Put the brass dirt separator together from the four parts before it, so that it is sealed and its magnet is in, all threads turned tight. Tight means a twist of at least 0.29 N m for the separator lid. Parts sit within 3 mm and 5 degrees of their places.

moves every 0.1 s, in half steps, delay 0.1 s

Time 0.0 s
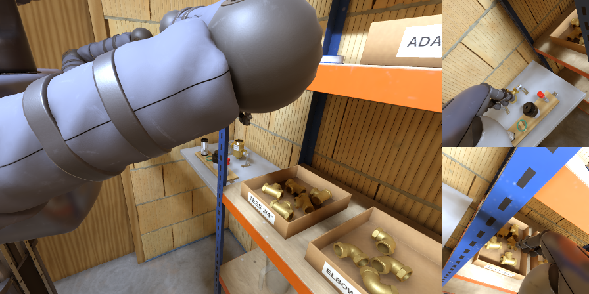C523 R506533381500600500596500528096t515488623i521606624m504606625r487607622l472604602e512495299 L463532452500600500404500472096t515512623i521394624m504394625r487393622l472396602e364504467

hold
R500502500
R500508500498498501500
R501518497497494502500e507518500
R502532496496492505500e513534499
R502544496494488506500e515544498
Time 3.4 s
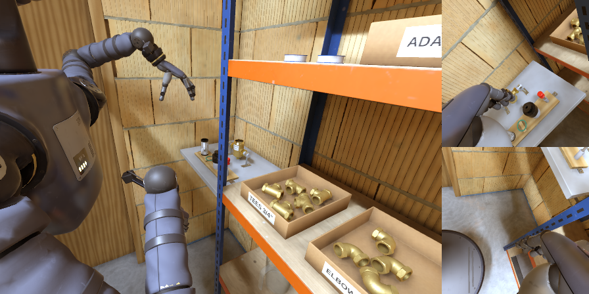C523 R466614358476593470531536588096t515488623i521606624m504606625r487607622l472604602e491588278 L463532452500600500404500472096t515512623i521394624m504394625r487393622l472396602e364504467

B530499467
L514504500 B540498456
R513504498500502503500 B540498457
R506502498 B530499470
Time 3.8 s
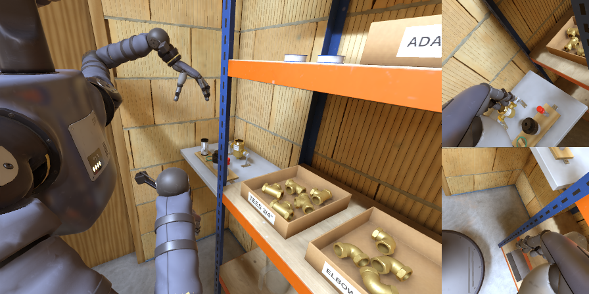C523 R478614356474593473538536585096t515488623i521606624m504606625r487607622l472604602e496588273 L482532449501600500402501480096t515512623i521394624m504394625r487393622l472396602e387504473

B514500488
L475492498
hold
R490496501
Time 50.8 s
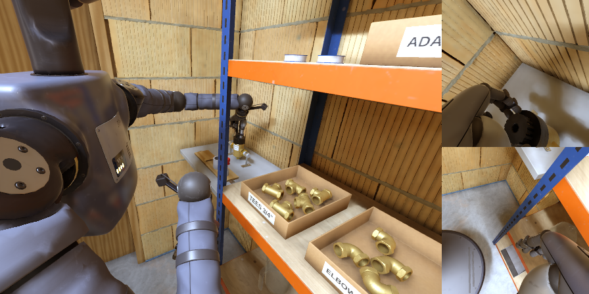C523 R487614353472592474543536582096t515488623i521606624m504606625r487607622l472604602e500588270 L532589509500600500514500401044t515483624i523423626m506424625r490460566l479461560e455542480

Lt500496500i500506500m500505500
L500500500500504500500t499501500i500506500m500505500
L500500500500508500500t499499500i500502500m500501500
L499500498500520500500t500491499i500504499m500503499r500500499l500500499
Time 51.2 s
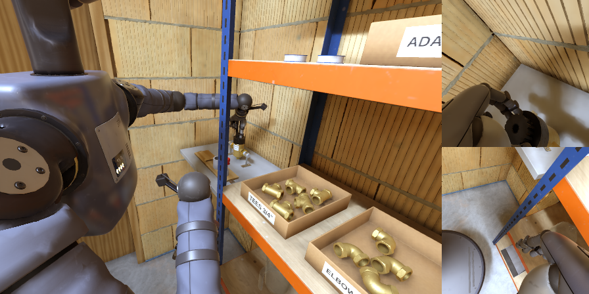C523 R487614353472592474543536582096t515488623i521606624m504606625r487607622l472604602e500588270 L532589510500600500511500401039t515482625i523429626m506428626r490460566l479461560e454542480

L500500497500540500500t501483497i500506498m500505498r500500497l500500497
L500500500500566500500t501481496i499509498m500508497
L500498500499590498500r500500497l501500497
L500498500499600498500t500481496i499510498m500509497r500500497l501499498
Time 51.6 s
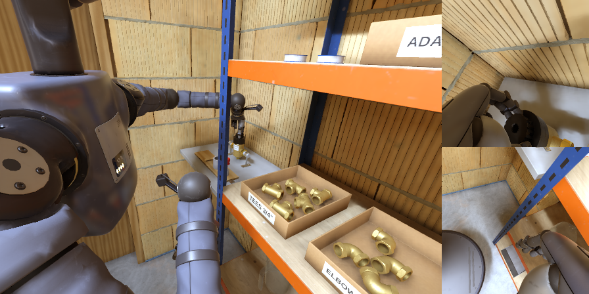C523 R487614353472592474543536583096t515488623i521606624m504606625r487607622l472604602e500588270 L532589509499600500473500404036t516480624i524429626m506428625r490460563l479461557e446540482

L498498501499598498500l501499498
L500498500499592498500r500500497l500500498
L500498500500584500500
L498498501500576497500r500499497l500500498
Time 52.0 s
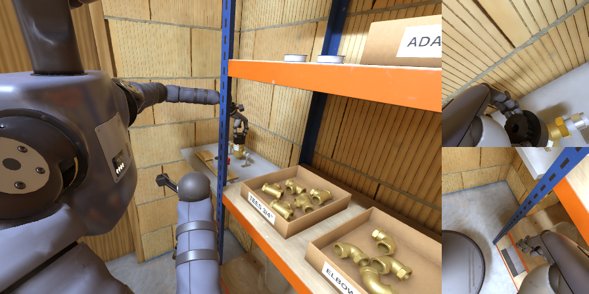C523 R487614353472592474543536582096t515488623i521606624m504606625r487607622l472604602e500588270 L532589509499600499420499440036t516480625i524429626m506428625r490460561l479460555e433534484

L498498501500574497500
L498498501500572500500
L500498503500572500500r499499498l500499499
L500498503499576498500
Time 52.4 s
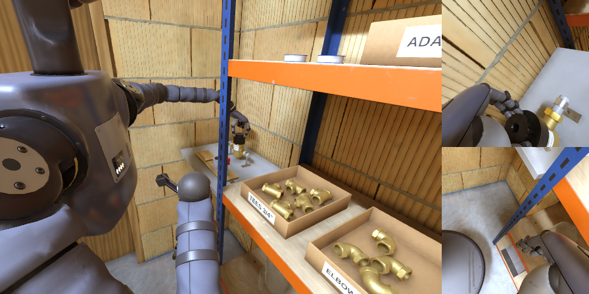C523 R487614353472592474543536582096t515488623i521606624m504606625r487607622l472604602e500588270 L532589509499600500400499499036t516480625i524429626m506428625r490459558l479460553e433534484

L500498503500586500500e573526490
L500498503500590500500r500499499l500499499
L500498503500582500500
L501498502500566500500
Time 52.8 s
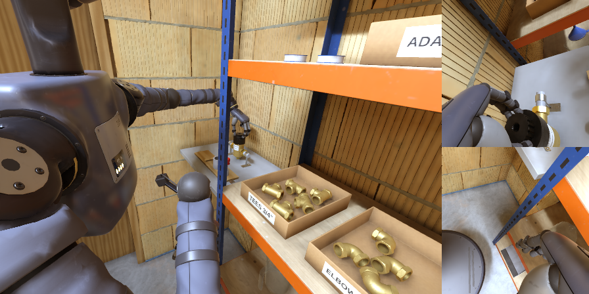C523 R487614353472592474543536582096t515488623i521606624m504606625r487607622l472604602e500588270 L532589509500600500419500559036t518479625i524429626m506428625r490458556l478458551e448540482

L500498500498538501500t496482496
hold
hold
Lt497483496r500499500
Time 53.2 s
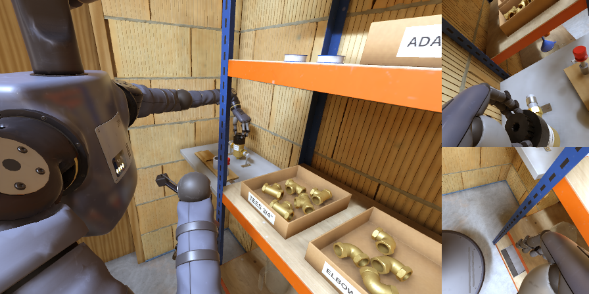C523 R487614353472592474543536583096t515488623i521606624m504606625r487607622l472604602e500588271 L532589509500600500435500576036t517479625i524428626m506428625r490458556l478458551e462540478

L500498500501498502500t499492499i499505499m500504499
L501498502501492502500t501500500i500499500m500501500r500501500
L500500503500474500500t500502500i500498500m500498500r500501500
L500500503500452500500t500503500i500497500m500497500
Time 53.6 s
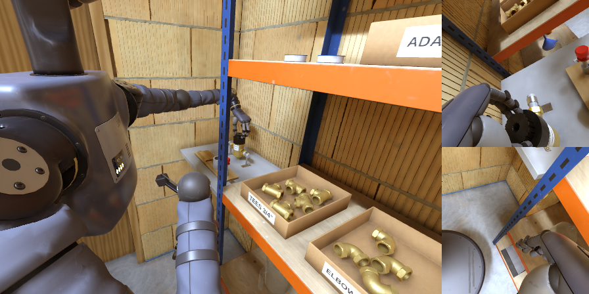C523 R487614353472592474543536583096t515488623i521606624m504606625r487607622l472604602e500588271 L532589509500600500431500572039t518481625i525427626m507427626r490458556l478458551e461540478

L498500501498428501500t500503500i500497500m500496500
L499498498498410501500t499504500i499494500m500495500r500501502l500501502
L499498496500410500500r500501504l500501503
L499500496500418500500t498502500i499497500l501502506
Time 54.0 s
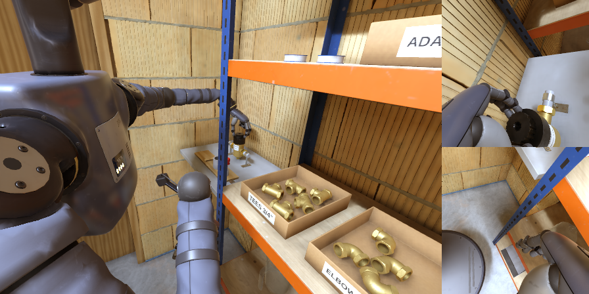C523 R487614353472592474543536582096t515488623i521606624m504606625r487607622l472604602e500588270 L532589510499600500403499524048t517485625i524422626m507422626r490459557l478459552e442539483

L500500497500424500500r500501506
L502500499500426500500t499500500i500501500l500500503
L500502500500426500500r500500504l500500502
L499500498500426500500r500500502l500500502
